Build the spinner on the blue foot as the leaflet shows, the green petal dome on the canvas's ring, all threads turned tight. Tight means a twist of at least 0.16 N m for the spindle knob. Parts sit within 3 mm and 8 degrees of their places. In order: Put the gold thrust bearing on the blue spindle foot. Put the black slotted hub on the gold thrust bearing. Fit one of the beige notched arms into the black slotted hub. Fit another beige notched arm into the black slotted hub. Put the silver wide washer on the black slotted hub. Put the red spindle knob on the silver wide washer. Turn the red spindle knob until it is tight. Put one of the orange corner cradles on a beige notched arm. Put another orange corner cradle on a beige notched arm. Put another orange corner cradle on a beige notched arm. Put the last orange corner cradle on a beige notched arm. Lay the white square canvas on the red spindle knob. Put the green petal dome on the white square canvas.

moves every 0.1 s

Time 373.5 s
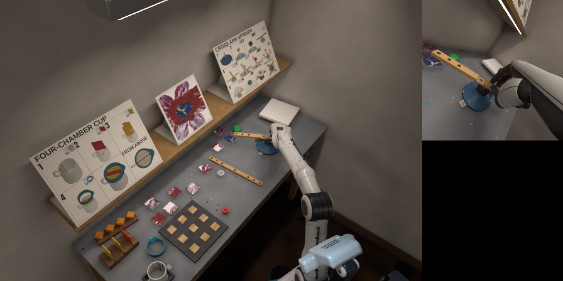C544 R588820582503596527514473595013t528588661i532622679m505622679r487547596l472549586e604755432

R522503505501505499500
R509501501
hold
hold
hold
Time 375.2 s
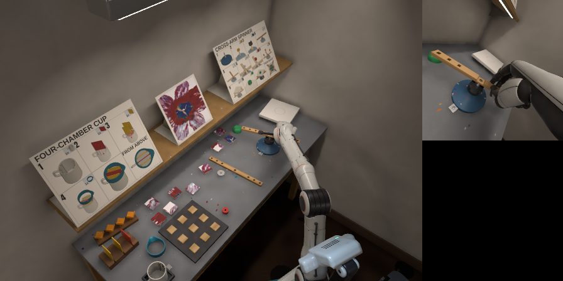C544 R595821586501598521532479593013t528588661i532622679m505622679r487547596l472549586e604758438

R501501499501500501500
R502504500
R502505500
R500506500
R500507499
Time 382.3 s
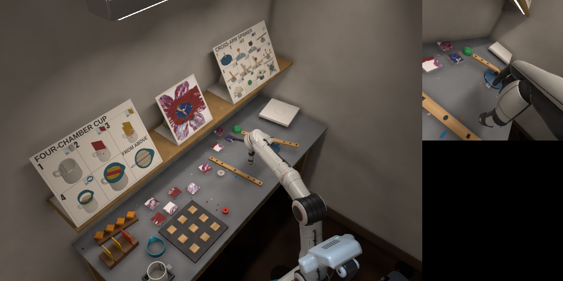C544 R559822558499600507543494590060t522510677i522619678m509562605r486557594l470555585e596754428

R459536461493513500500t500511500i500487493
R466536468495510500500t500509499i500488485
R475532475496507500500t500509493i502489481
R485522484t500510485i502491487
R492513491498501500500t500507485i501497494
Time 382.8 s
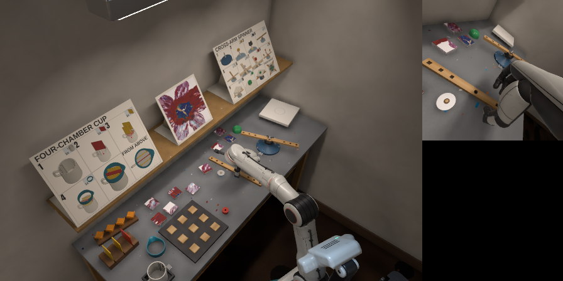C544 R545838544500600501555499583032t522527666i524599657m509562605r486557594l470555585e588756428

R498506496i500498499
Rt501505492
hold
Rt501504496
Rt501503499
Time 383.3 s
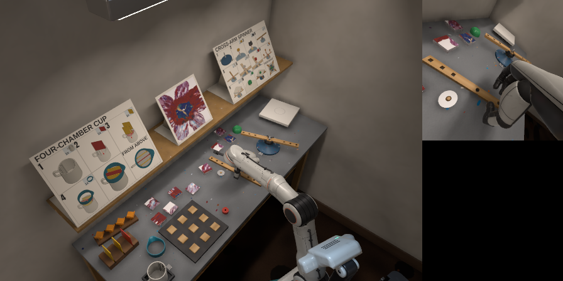C544 R545839543500600500555500583025t523534655i524598657m509562605r486557594l470555585e588756428

R500500500t500498502i500499500
R500503500t501502500
R501507500
R501509500499501501500
R501510500
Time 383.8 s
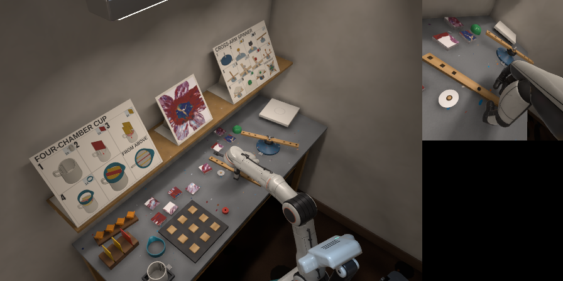C544 R545842543499600499556501583022t524536655i524597657m509562605r486557594l470555585e587757429

R500510500
R500510500
R501508500
R501505500
hold
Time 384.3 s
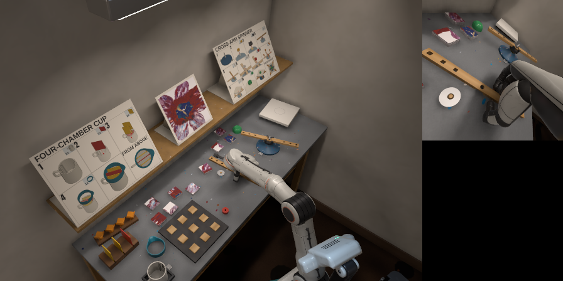C544 R545847544499600499556501583022t524536655i524597657m509562605r486557594l470555585e587757430

hold
Rt500502500i500497500
R501500499t501505500i501495500
Ri501495500
Rt500503500i500495500
Rt500502500i500495500
Rt500502500i501495500
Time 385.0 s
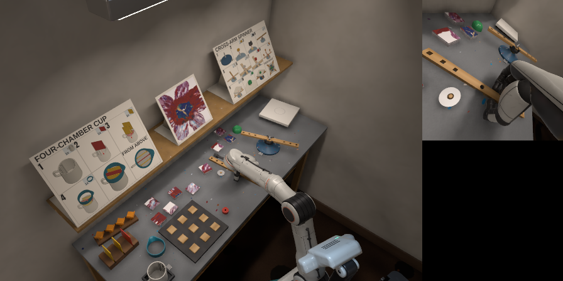C544 R545847544499600499556501583014t525541655i524591657m509562605r486557594l470555585e587757430

Rt500502500i501495500
Rt500503500i501495500
Rt500504500i500495500
Rt500501499i500498499
Rt501506496i501493496m500500497r500500497l500501497
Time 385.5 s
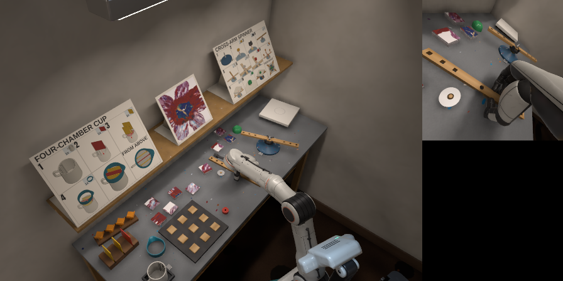C544 R545847544499600499556501583009t525544655i525586657m509562605r486557594l470555585e587757430

Rt501512494i502488493m500500495r500500496l501500496
Rt501515494i502486493r500500496l501501496
Rt501514495m500500495r500500496l501501496
Rt501515495i502486494m500500496r500500496
Ri503485493m500500496r500501496l501501497
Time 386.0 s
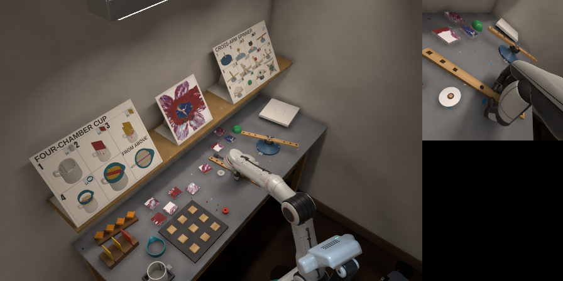C544 R545847544499600499556501583007t525545654i525585656m509562598r486557587l470557579e587757430

Rm500500496r500501496l500501497
Rm500500496r499501496l500501497
Rm500500496r499501496l500501497
Rm500501496l500501497
R501499500
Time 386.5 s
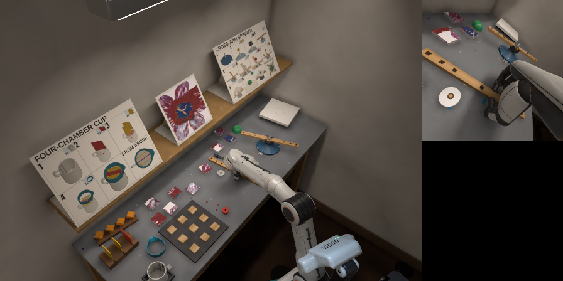C544 R545847544499600499556501583007t525545654i526585656m509563590r486558581l469559573e587757430

Rm500502498r500502498
hold
hold
R500494500
R500489500
R500486499
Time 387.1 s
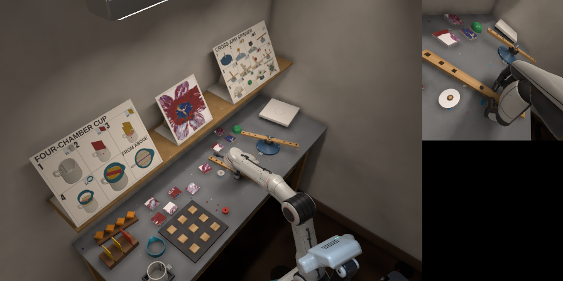C544 R545845544499600499556501583008t524545654i526585656m509564589r486560580l469559573e587757430

R500487499
R501492499
hold
hold
R500499500
R501497500
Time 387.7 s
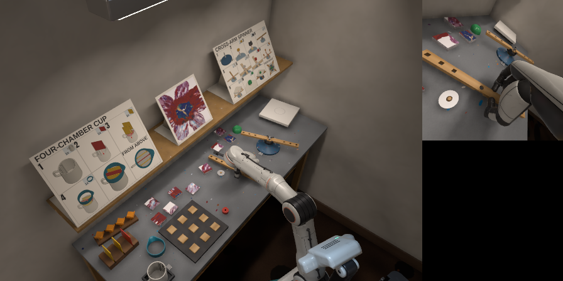C544 R545842544499600499556501583008t524545654i526585656m509564589r486560580l469559573e587757430

R504488498500498500500
R508476496500495500500
R513456493501491500500
R518441490500488500500
R520434489500486501500
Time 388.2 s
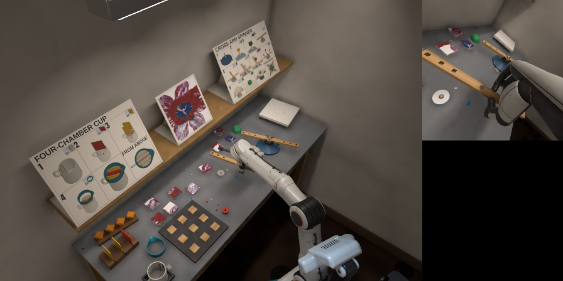C544 R550824541500600500545500589008t524545654i526585656m509564589r486560580l469559573e594752422

R520437490500486501500
R515451492499489500500
R510467494499493500500
R504485497500496500500
R502495499500499500500
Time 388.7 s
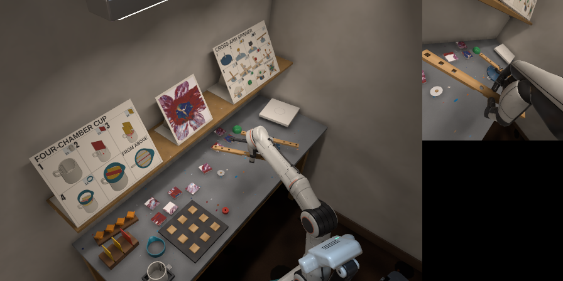C544 R556802538500600500528501596008t524545654i526585656m509564589r486560580l469559573e600750414

hold
hold
hold
hold
B504494500
B510485500
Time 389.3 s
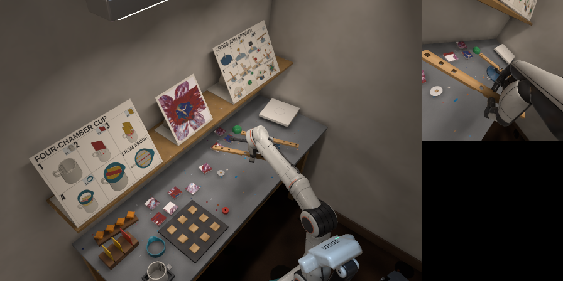C544 R557802538500600499528501596008t524545654i526585656m509564589r486560580l469559573e601750415

B518474500
B524465500
B530457499
B533453499
B535449500
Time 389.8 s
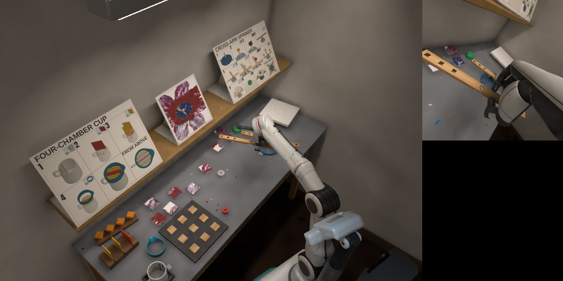C544 R566802561500600499528501596008t524545654i526585656m509564589r486560580l469559573e609750437

B536448500
B534450499
B532454499
B528460500
B522468500
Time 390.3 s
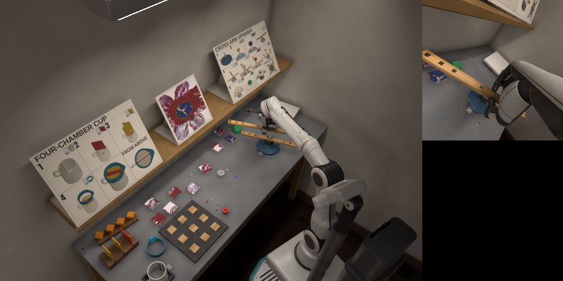C544 R577802591499600499529501596008t524545654i526585656m509564589r486560580l469559573e621750467

B515477500
B508488500
hold
hold
hold
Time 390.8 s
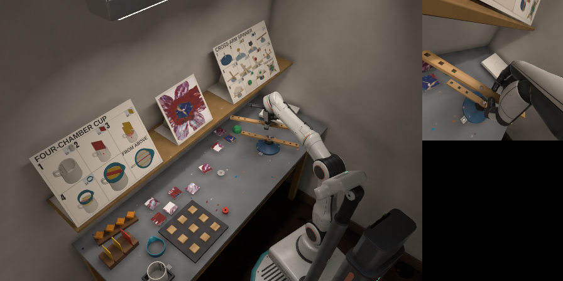C544 R580802597499600499529501596008t524545654i526585656m509564589r486560580l469559573e624750474

Rt503514494r499501499
hold
hold
R502501500500494500500
R503502502500486500500
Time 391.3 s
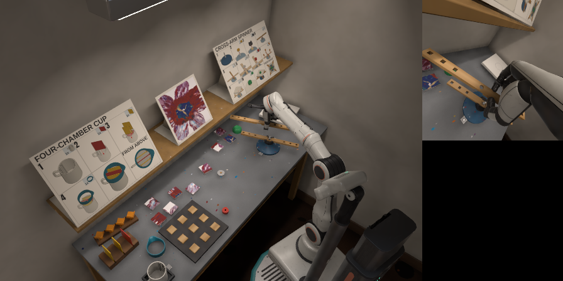C544 R580802598500600499525501597008t526545654i526584656m509564589r485560579l469559573e624750473

R504504503501480500500
R505506504501475501500
R506506504500473501500
R507505505501473501500
R506506505501473502500
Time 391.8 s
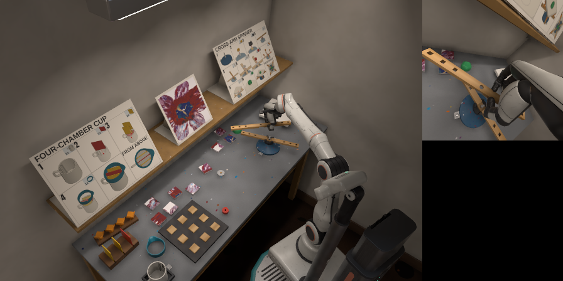C544 R582806600501600499479501598008t526545654i526584656m509564589r485561579l469559573e627749472

R506506504501474502500
R506507505501474501500
R506507506500474501500
R507508507500474501500
R507509507500473501500
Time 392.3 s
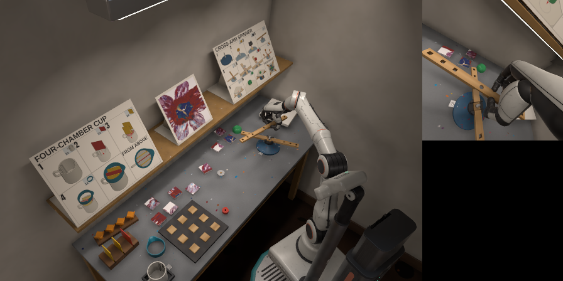C544 R585810604501600500435501576008t526545654i526584656m509564589r485561579l469559573e628751480

R508515508499470501500
R510522510499468501500
R510524510499473501500
R508522508499480501500
R505514504499489501500
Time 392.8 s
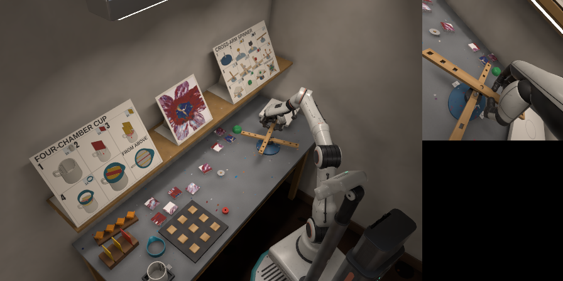C544 R589821609501600501406500534008t526545654i526584656m509564589r485561579l469559573e630758499

hold
hold
R500499499
hold
hold
R500502499499499499500
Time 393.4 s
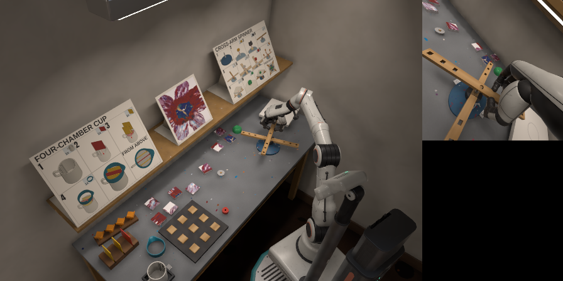C544 R590822609500600500405500531008t526545654i526584656m509564589r485561579l469559573e630759501

R500505500498498499500
R499508500498498500500
R499507500498499500500
R500508499
R500510499
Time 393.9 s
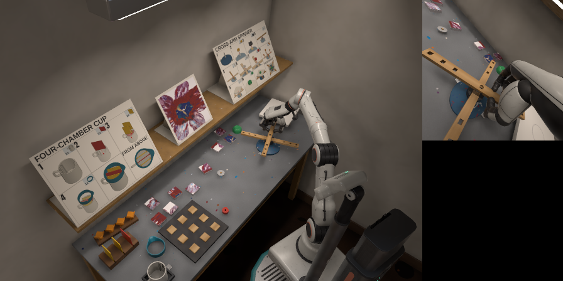C544 R590826609501600497404502529008t526545654i526584656m509564589r485561579l469559573e630761504

R501509499
R500507499
R500508499
R500508499
R501506499
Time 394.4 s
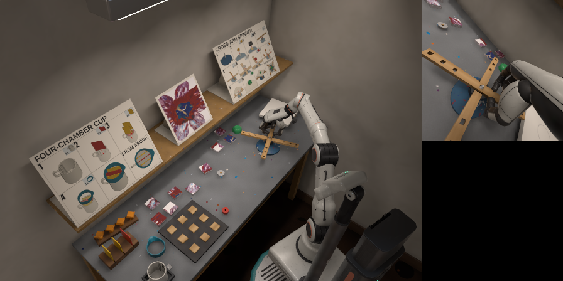C544 R590832609501600497404502529008t526545654i526584656m509564589r485561579l469559573e630761504

R501505499
hold
R500500499
hold
hold
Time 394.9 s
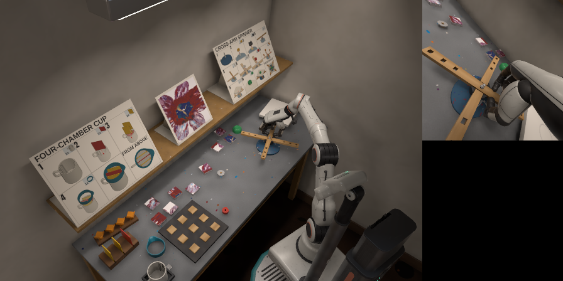C544 R590833609501600497404502529008t526545654i526584656m509564589r485561579l469559573e630761504

Rt500512496i502488494r500501500
Rt500505499i501495498r500501500
R500499499t500499500i500501500r500500499l500500501
Rr500499500l500500501
Rt501498500i500502500l501500500
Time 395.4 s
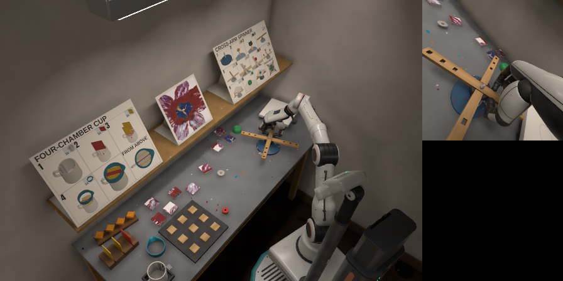C544 R590833609501600497404502529010t525543655i526586656m509564589r486560579l468559573e630761504

Rt501498500i500502500l501500500
Rt500495500i499506500m500499502r500500501l501499501
Rt498490500i498511500m500499507r500499502l500500504
Rt495487506i497514503m500497510r500498509l501498507
Rt497492503m500498510r500498506l501499504
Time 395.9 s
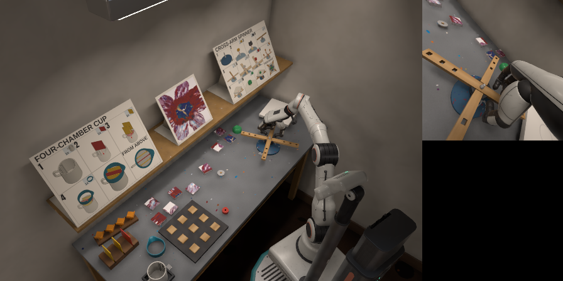C544 R590833609501600497404502529026t524533657i524598657m509562596r486558584l469558577e630761504

Rt499497502m500500508r500499504l500499502
Rm500501505r500500503l500500502
Rr500500503
Rm500500502r500500503l501500502
R500498499r500500503l501500502
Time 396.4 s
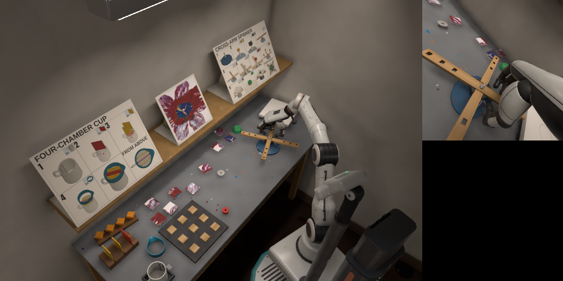C544 R590833609501600497404502529031t523530659i523603659m509562605r486557590l469557581e630761504

R500493499r500500503
R501488499r500500503l500499502
R501482497
R502479495
R504474491l501499501
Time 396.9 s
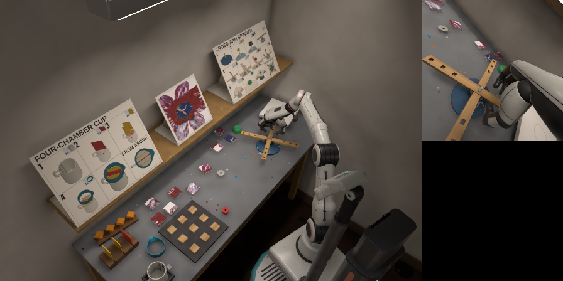C544 R590826609501600497404502529031t523530659i523603659m509562606r486557594l469556584e630761503

R506470485
R504464477500499500500
R499461470500498500500
R488466465500497500500
R476475462499495499500
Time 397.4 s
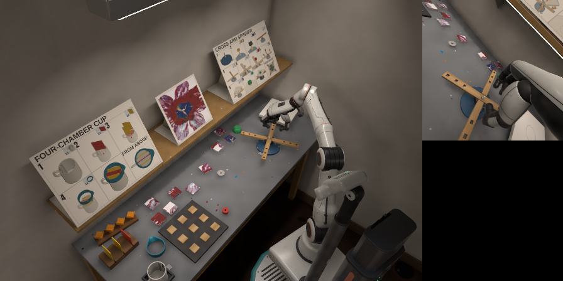C544 R590808596501600499404501527031t523530659i523603659m509562606r486557594l470555585e630754490

R464486458499493499500
R455493456499492500500
R451498456499492501500
R449499455500492501500
R450499456500492501500
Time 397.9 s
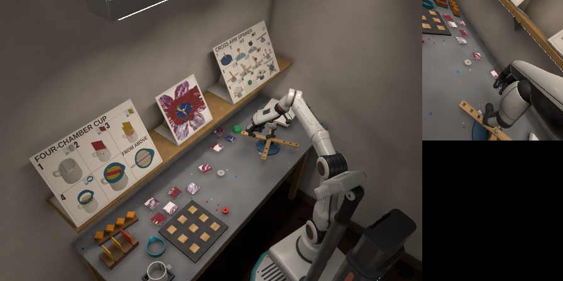C544 R566805572502600499401502513031t523530659i523603659m509562606r486557594l470555585e627750475

R451499457500491501500
R450502457500491502500
R449505457500492502500
R450513462500493502500
R453521469500494502500
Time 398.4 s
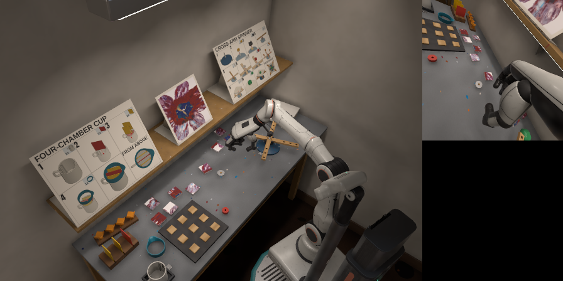C544 R539807550501600500400501498031t523530659i523603659m509562606r486557594l470555585e625748468

R458532479499495502500
R465538488500497502500
R474540496
R481540501500499502500
R485538504
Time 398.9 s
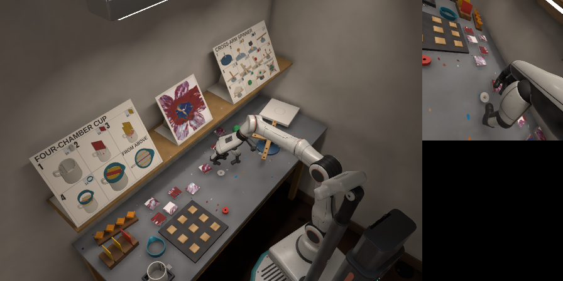C544 R522825543501600500400501492031t523530659i523603659m509562606r486557594l470555585e619750473

R487534505
R491525504
R496515502
R499507501
hold
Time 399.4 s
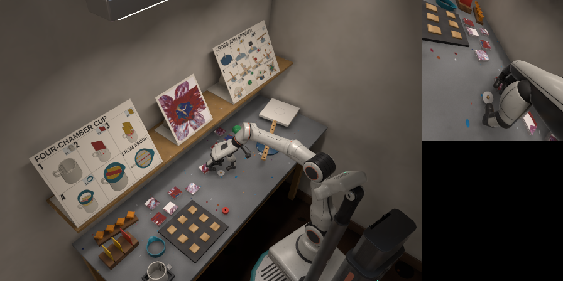C544 R517839545500600500400500492031t523530659i523603659m509562606r486557594l470555585e615752477

hold
hold
R501503500
R501508501
R501513501500501500500
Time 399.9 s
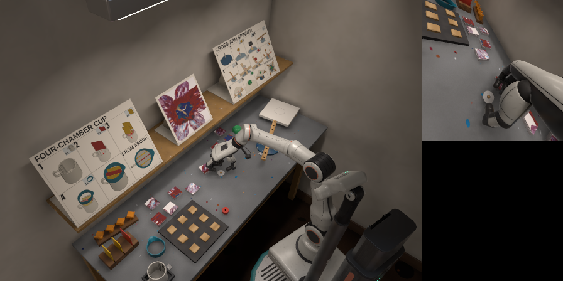C544 R517841545500600500400500492031t523530659i523603659m509562606r486557594l470555585e615752477

R501515501
R501513500
R501509500
R501504500501500500500
Ri500501501
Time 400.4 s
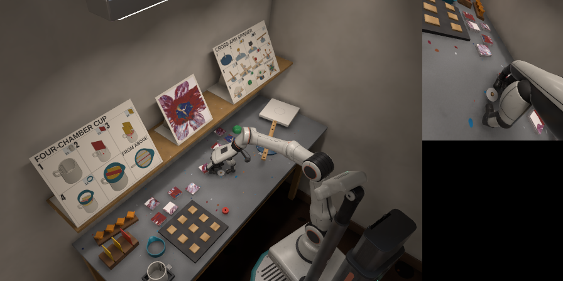C544 R517846546500600500400500493031t523530658i523602659m509562606r486557594l470555585e614752478

hold
Rt499500500
Rt500503496i500498497
Rt501506496i501496497
Ri501495498
Ri501495500
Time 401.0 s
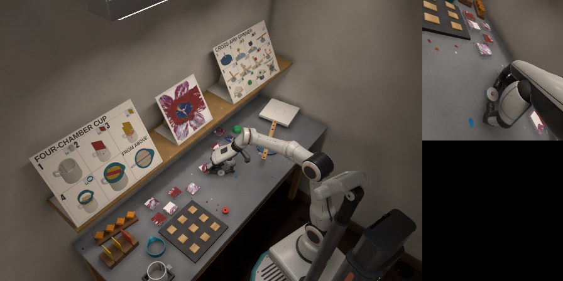C544 R517847546500600500400500493024t524535654i524599656m509562606r486557594l470555585e614752478

Rt500501500i500495500
Rt500504500i500495500
Rt501505500i501495500
Rt501500500i500499500
Rt500501499i500498498m500500498r500500498l500500499
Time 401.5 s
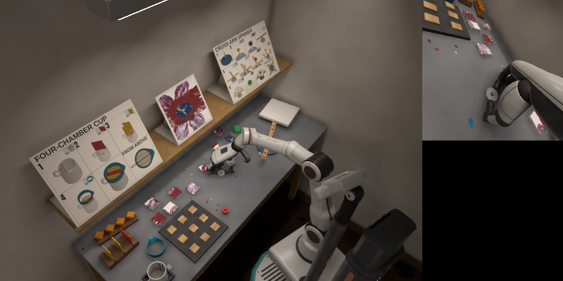C544 R517847546500600500400500493020t524537655i524594657m509562606r486557594l470555585e614752478

Rt500504499i501495498m500499495r500500496l501500496
Rt500506499i501495498r500500496
Rm500500495r500500496l501501496
Rt501506498i501494498m500500495r500500496l501501496
Rm500500496r500500496
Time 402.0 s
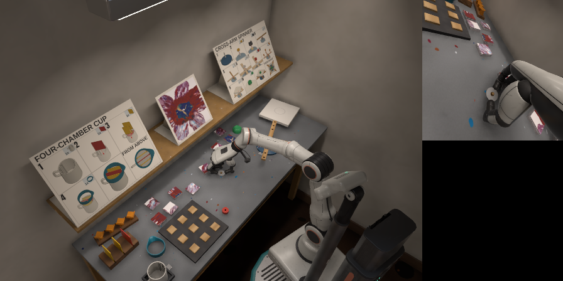C544 R517847546500600500400500493018t524538654i525593656m509562598r486557588l470556579e614752478

Rm500500496r500501496l500501497
Rt500504499i500496499m500500496r500501496l500501497
R501494500t500502500i500498500m500501496r499501496l500501497
R501488500m500502498r499502498l500501499
R502484500m500501501r499502500
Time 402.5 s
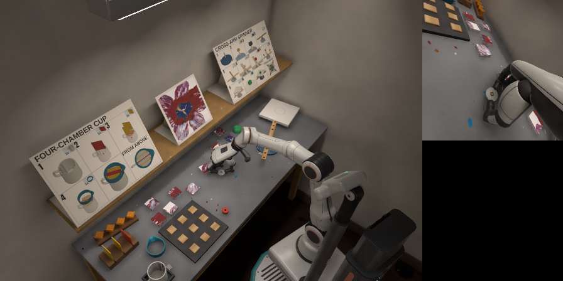C544 R517845546500600500400500493019t524537655i524593657m509563592r486558582l470558574e614752478

R503482501t500503499r500501501l500500502
R507478505500502500500
R512474508500504500500
R519466512500506500500
R525458518500508500500i501497499m500500501r500500501
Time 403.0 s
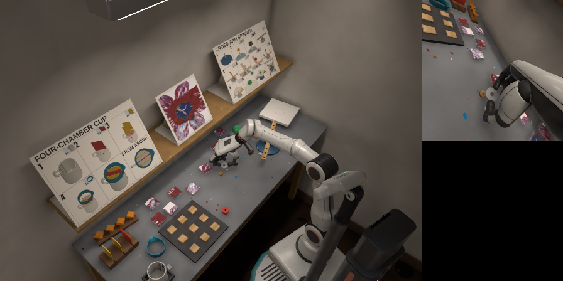C544 R520834549500600501400500497019t524537655i524593657m509563594r486559584l469558576e618751475

R533457524500512500500
R540462529500517499500t500504499i500496499r500500499l501500500
R546472532500522499500i500495498m500500498r500501498l501500498
R548482534500525499500t500505498m500501497r499501497l500501497
R549492535500527499500t501506498i501495498m500501496r499501497
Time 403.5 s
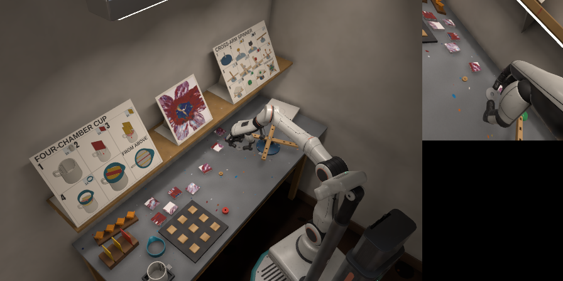C544 R541815564500600500404500528019t524537655i524593656m509563593r486560583l470558575e626749469

R549497535500528499500i501494498l500501498
R551501537501528499500m500500498r500501498
R552503538501528499500t500504499
R553509538501527499500t500503500i500497500
R552514538501525498500t500498502i500501502m500498516r500496514l501496512
